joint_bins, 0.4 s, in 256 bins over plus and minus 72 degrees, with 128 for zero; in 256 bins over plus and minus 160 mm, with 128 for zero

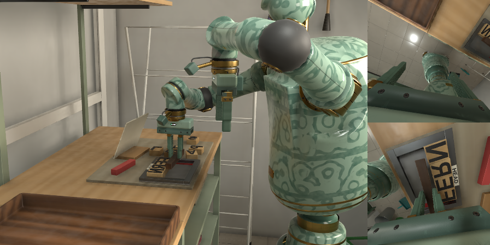R joints 69 33 -64 113 120 -137 50, 441 -138 70, 0 -2 -100, 95 -30 1, 19. L joints 133 51 -97 135 -97 108 -133, 333 185 254, 0 0 -100, 0 -100 0, 110. Torso joints 279. Camera 485 1246 494, -5 -97 -22, -100 5 0

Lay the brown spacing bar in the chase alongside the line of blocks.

129 124 127 126 128 128 126 30 128 128 128 128 128 128 128 255 128
